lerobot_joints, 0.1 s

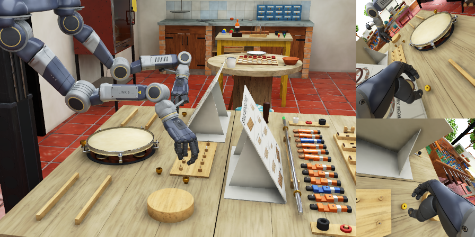R joints -20 44 33 55 -41 -61 32, 662 -227 93, 0 0 -100, 82 -57 0, 32, tips 15 23 125, 24 70 126, 6 70 125, -10 40 66, -22 39 60. L joints 29 46 -14 46 46 -103 -104, 527 297 91, 0 0 -100, 0 100 0, 31, tips 15 -24 124, 24 -70 125, 6 -70 125, -10 -41 66, -21 -39 60. Torso joints 710. Base. Camera 873 -1410 654, -18 93 -33, 98 19 -1
{"right_j1.pos": -19.8, "right_j2.pos": 44.1, "right_j3.pos": 33.1, "right_j4.pos": 55.0, "right_j5.pos": -40.8, "right_j6.pos": -61.2, "right_j7.pos": 31.9, "right_grip.pos": 33, "right_thumb_x.pos": 15.2, "right_thumb_y.pos": 23.3, "right_thumb_z.pos": 124.7, "right_index_x.pos": 24.1, "right_index_y.pos": 69.8, "right_index_z.pos": 125.6, "right_middle_x.pos": 6.4, "right_middle_y.pos": 70.0, "right_middle_z.pos": 125.4, "right_ring_x.pos": -9.8, "right_ring_y.pos": 40.2, "right_ring_z.pos": 66.0, "right_little_x.pos": -21.7, "right_little_y.pos": 39.0, "right_little_z.pos": 59.9, "left_j1.pos": 29.3, "left_j2.pos": 46.4, "left_j3.pos": -13.6, "left_j4.pos": 46.4, "left_j5.pos": 45.8, "left_j6.pos": -103.1, "left_j7.pos": -104.3, "left_grip.pos": 33, "left_thumb_x.pos": 14.7, "left_thumb_y.pos": -23.7, "left_thumb_z.pos": 124.3, "left_index_x.pos": 23.9, "left_index_y.pos": -70.0, "left_index_z.pos": 125.2, "left_middle_x.pos": 5.8, "left_middle_y.pos": -70.1, "left_middle_z.pos": 125.4, "left_ring_x.pos": -9.9, "left_ring_y.pos": -40.6, "left_ring_z.pos": 66.4, "left_little_x.pos": -21.5, "left_little_y.pos": -39.4, "left_little_z.pos": 59.7, "t1.pos": 710.1, "forward.pos": 0.0, "left.pos": 0.0, "turn_left.pos": 0.0}

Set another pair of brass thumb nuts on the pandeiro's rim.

{"right_j1.pos": -18.9, "right_j2.pos": 43.3, "right_j3.pos": 32.9, "right_j4.pos": 51.5, "right_j5.pos": -41.5, "right_j6.pos": -57.8, "right_j7.pos": 34.4, "right_grip.pos": 32, "right_thumb_x.pos": 15.1, "right_thumb_y.pos": 23.4, "right_thumb_z.pos": 124.7, "right_index_x.pos": 24.0, "right_index_y.pos": 69.3, "right_index_z.pos": 125.6, "right_middle_x.pos": 6.5, "right_middle_y.pos": 70.3, "right_middle_z.pos": 125.4, "right_ring_x.pos": -9.8, "right_ring_y.pos": 40.2, "right_ring_z.pos": 66.2, "right_little_x.pos": -21.3, "right_little_y.pos": 39.1, "right_little_z.pos": 60.1, "left_j1.pos": 29.1, "left_j2.pos": 45.8, "left_j3.pos": -13.9, "left_j4.pos": 43.3, "left_j5.pos": 45.3, "left_j6.pos": -100.1, "left_j7.pos": -106.8, "left_grip.pos": 33, "left_thumb_x.pos": 14.9, "left_thumb_y.pos": -23.7, "left_thumb_z.pos": 124.3, "left_index_x.pos": 23.8, "left_index_y.pos": -70.6, "left_index_z.pos": 125.2, "left_middle_x.pos": 5.7, "left_middle_y.pos": -70.2, "left_middle_z.pos": 125.4, "left_ring_x.pos": -9.9, "left_ring_y.pos": -40.6, "left_ring_z.pos": 65.8, "left_little_x.pos": -21.1, "left_little_y.pos": -39.5, "left_little_z.pos": 59.5, "t1.pos": 710.1, "forward.pos": 0.0, "left.pos": 0.0, "turn_left.pos": 0.0}
